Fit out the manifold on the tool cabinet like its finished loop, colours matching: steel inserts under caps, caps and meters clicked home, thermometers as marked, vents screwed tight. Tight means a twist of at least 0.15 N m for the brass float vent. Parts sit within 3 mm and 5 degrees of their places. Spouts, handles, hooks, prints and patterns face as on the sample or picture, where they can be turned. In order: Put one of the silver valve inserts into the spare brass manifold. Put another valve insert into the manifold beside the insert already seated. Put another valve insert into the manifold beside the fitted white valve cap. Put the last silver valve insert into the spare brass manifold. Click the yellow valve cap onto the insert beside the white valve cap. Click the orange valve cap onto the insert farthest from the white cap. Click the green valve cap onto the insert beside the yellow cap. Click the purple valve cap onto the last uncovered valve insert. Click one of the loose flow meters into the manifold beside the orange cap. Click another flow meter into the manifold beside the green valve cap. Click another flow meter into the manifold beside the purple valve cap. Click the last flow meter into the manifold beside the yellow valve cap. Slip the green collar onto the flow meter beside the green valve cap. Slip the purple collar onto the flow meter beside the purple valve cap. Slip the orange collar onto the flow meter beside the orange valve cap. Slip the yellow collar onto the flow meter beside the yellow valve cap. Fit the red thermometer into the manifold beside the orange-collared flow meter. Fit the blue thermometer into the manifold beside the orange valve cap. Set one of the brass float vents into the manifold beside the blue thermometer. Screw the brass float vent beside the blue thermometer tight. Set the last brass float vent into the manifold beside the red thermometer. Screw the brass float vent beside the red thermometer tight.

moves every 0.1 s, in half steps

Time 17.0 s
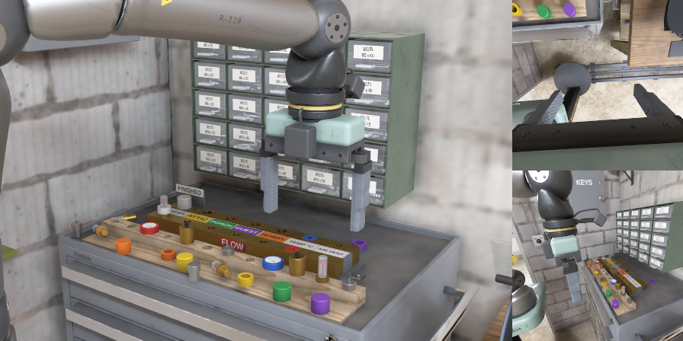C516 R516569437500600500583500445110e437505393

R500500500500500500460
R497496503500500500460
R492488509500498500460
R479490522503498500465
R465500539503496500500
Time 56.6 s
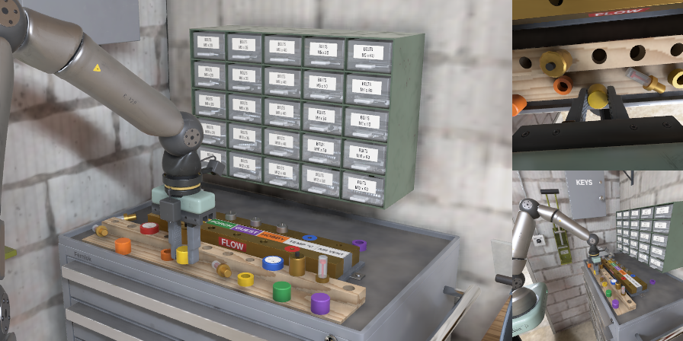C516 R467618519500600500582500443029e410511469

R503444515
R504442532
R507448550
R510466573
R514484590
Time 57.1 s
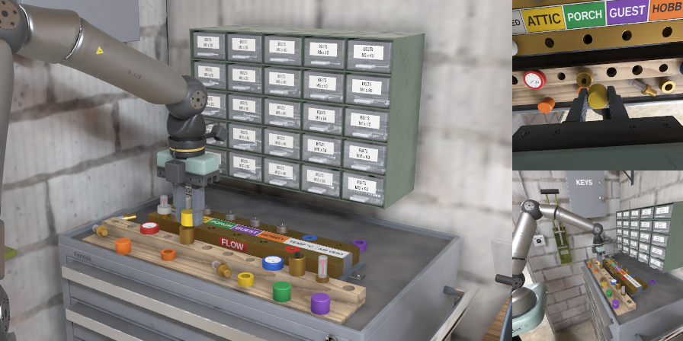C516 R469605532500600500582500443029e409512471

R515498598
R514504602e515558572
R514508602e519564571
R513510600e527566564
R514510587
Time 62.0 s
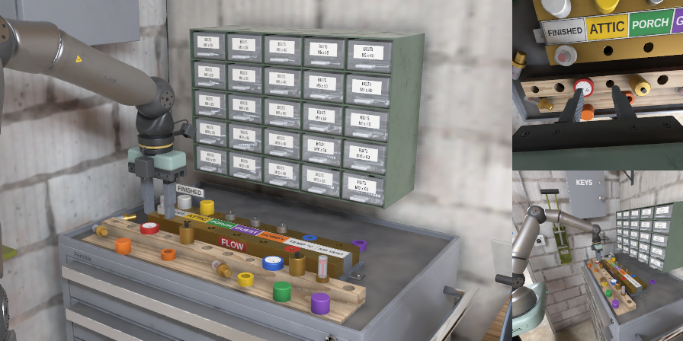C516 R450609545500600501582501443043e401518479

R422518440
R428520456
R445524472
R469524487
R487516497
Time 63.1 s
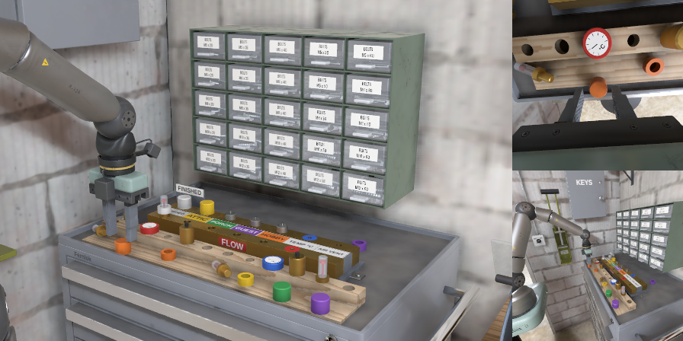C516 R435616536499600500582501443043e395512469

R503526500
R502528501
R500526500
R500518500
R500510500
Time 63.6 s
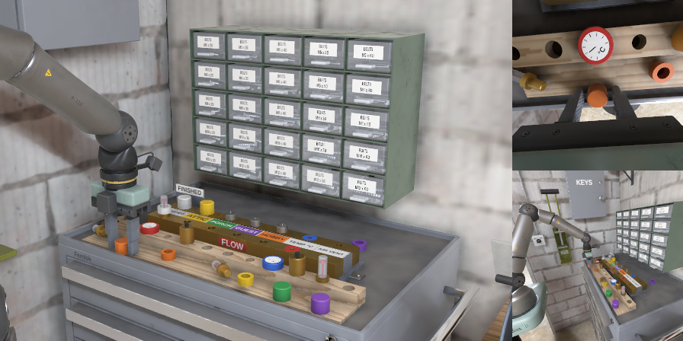C516 R436622536499600500582501443043e395514472

hold
hold
R500500500500500500493
hold
R500500500500500500493
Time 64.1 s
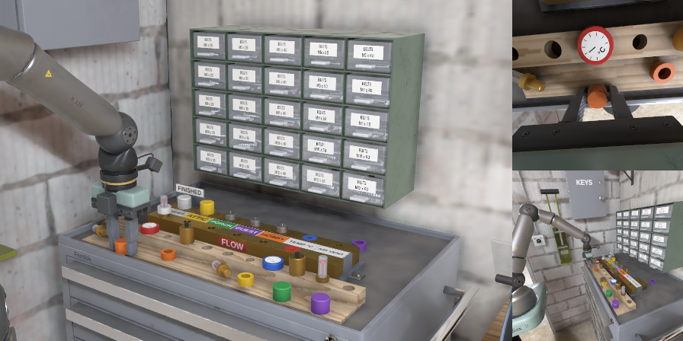C516 R436622536499600500582501443030e395514472

hold
R500500500500500500493
hold
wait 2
R500486500500500500493
R502470501500500500504
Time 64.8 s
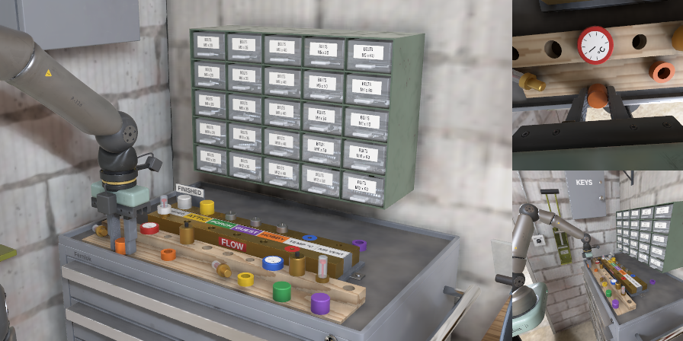C516 R436622536499600500582500443029e395514472

R507452501e498488480
R517442501
R534440503
R556446505
R577466507
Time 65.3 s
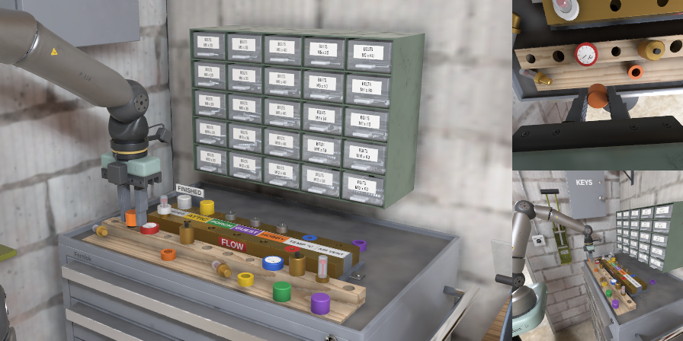C516 R443607537499600500582501443029e398511468

R593484507
R603496508
R606502507e544528544
R607506509
R607506509
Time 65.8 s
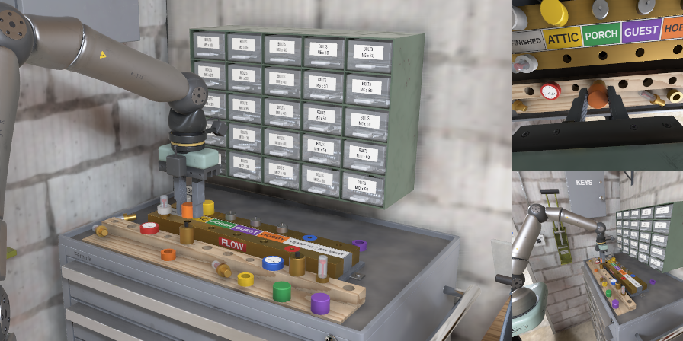C516 R471605539499600500582501443029e410517479

R607504509
R606506507501502498500
R604506509
R603506508
R590508507
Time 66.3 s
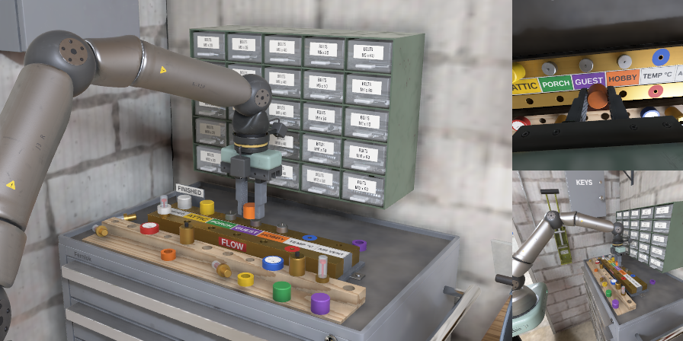C516 R500607541499600500582500442029e430528488

R576510506e553542521
R551510504
R529510503
R513506500
hold
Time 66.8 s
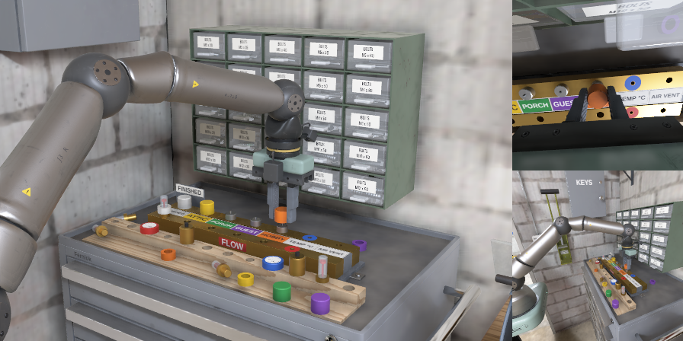C516 R513609542500600500582501442029e439536491

hold
hold
R498504499
R498510499
R498512499
R500514500
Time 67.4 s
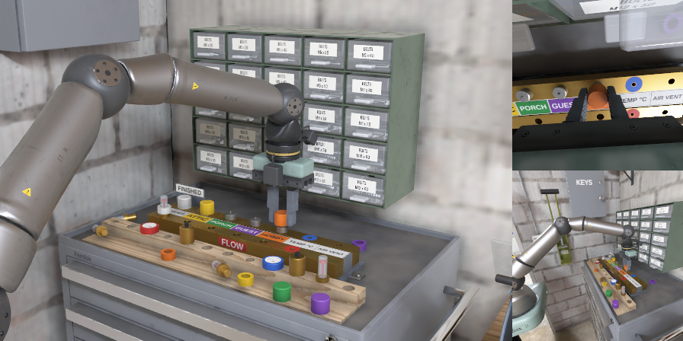C516 R512611542500600500582500442029e439536491

R500516500
R500518500
R500520500
R500524500
R501528498
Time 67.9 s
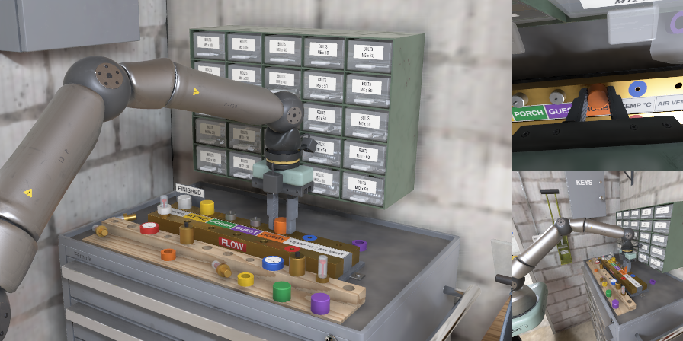C516 R512614542500600501582500442029e439537492

R500536497
R500540497
R500542497
R500542497
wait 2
R500530497
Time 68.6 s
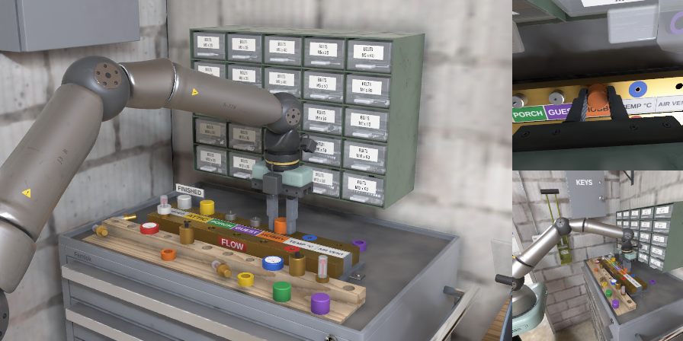C516 R512615542501600501582500442029e439537492

R500518497
R500508497
R500502497
R500498497
R500496497
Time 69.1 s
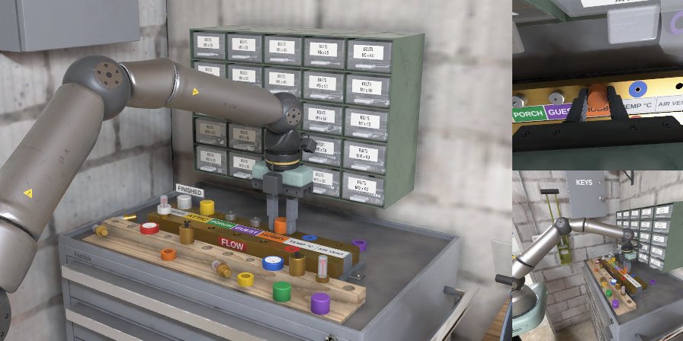C516 R512615542500600501582500442029e439536492

hold
hold
R500496497499500502510
R500496497499500502509
hold
hold
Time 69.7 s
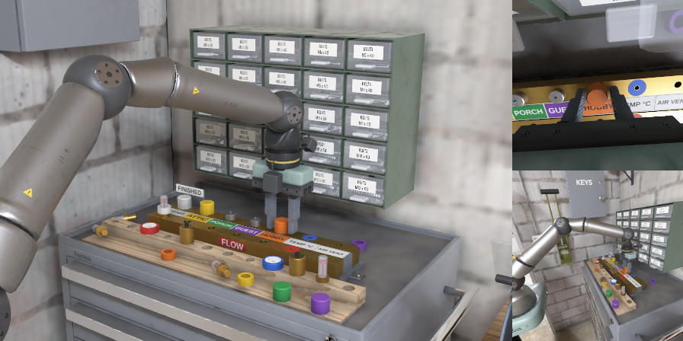C516 R512614542500600501582501442038e439536492

R500494500
R500482500
R501468493
R500458482
R498462465
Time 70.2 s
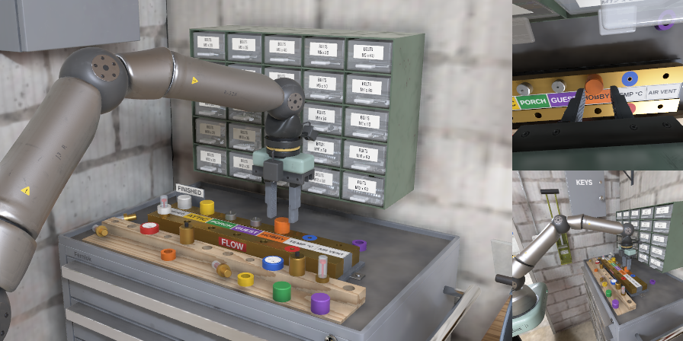C516 R512607539500600501582501442038e439533490

R496478445e479466478
R496494427
R495500412
R495502402498500499505
R497502401
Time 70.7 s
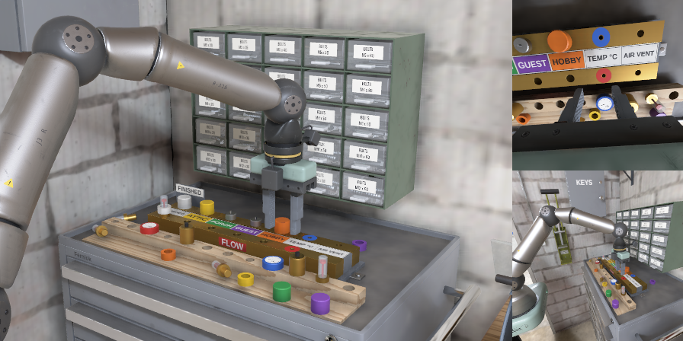C516 R511605517500600500582500442043e433522480

R495504402
R495504402e489466457
R496504408e491472461
R496506421e495476465
R497518438e501486477
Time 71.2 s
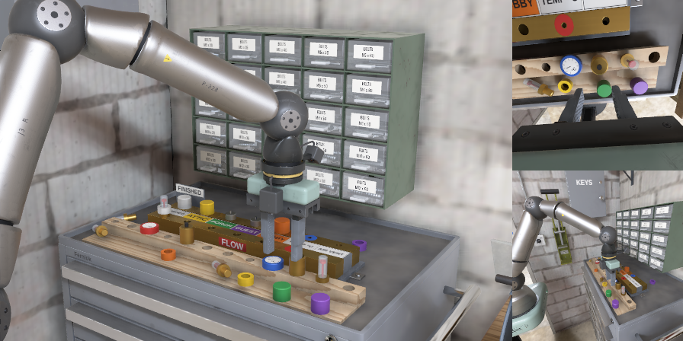C516 R510607492500600501582500442043e431512468

R498536459e507498495
R499540479
R500532490
R500520497
hold
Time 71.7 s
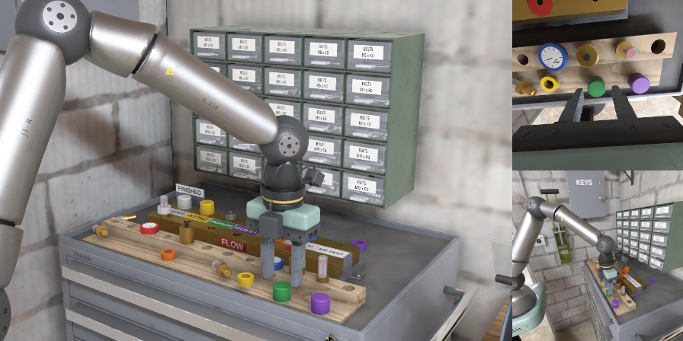C516 R510615488500600500582500442043e432513468

hold
hold
R500512503500498500500
R499524504
R499528502
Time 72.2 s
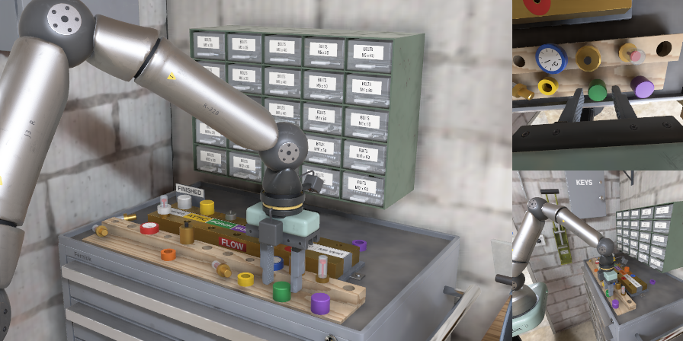C516 R510618489500600500582500443043e433514469

R499526502
R500522500
R500516500
hold
hold
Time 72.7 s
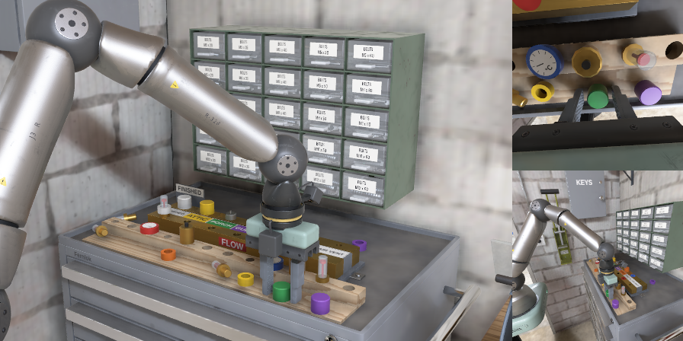C516 R510622489500600500582500443043e435515471

R500500500502500501493
hold
R500500500500500500493
hold
R500500500500500500493
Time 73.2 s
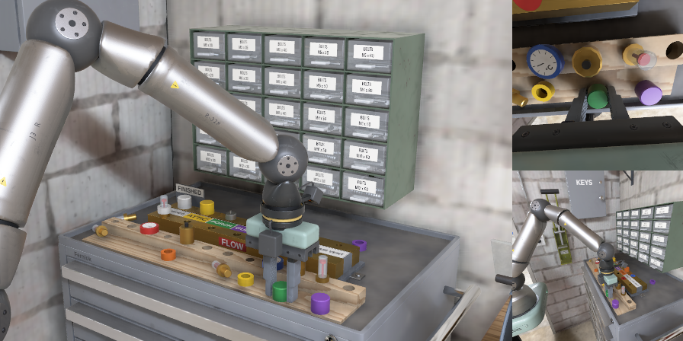C516 R509622489500600500582500443029e435515471

hold
R500500500500500500493
R500500500500500500504
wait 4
R500486500
R500472503
R495456512
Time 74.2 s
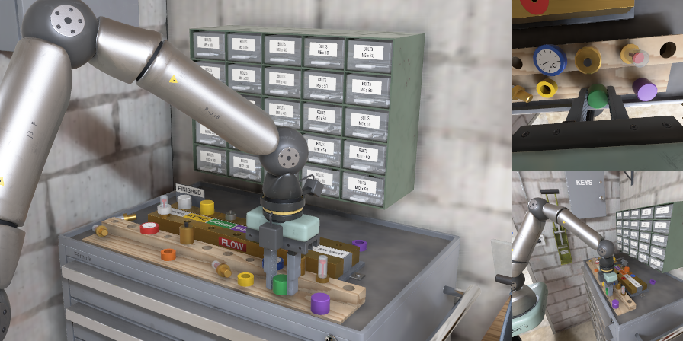C516 R509618489500600501582501443029e434514470

R491448526e475492495
R486450545
R480462564
R475474580
R470486592
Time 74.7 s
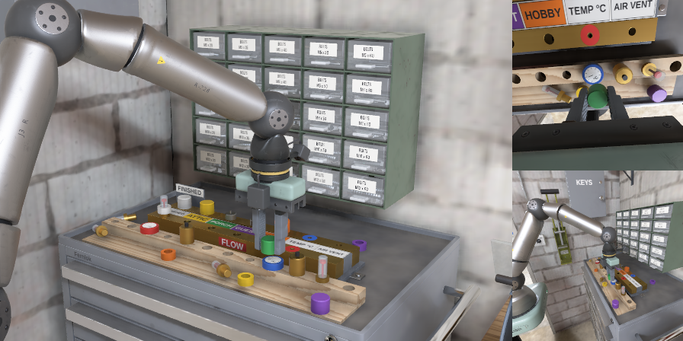C516 R504608505500600500582500443029e428514471

R469492597
R469494597
R469494597
R469494597e487532544
R468494598
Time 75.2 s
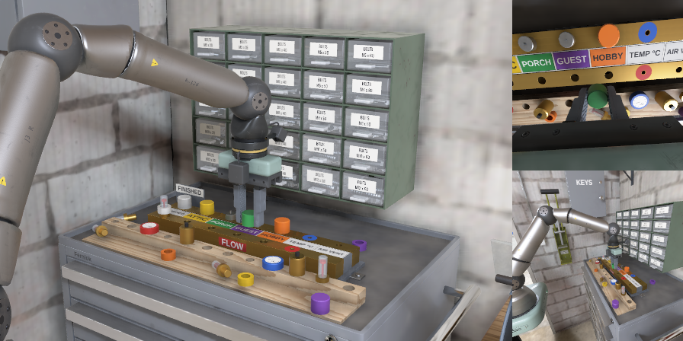C516 R496606532500600500582500443029e425521481

R468494598
R469496594
R471498591
R475506580
R480514564
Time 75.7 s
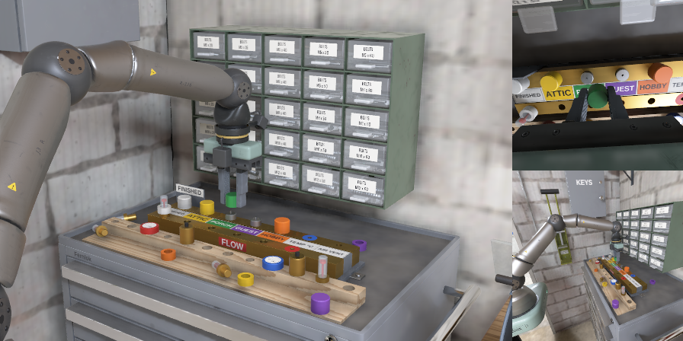C516 R488606556500600500582500443029e425532492

R488518539
R495518519
R499510504
R500504500
hold
R500500500
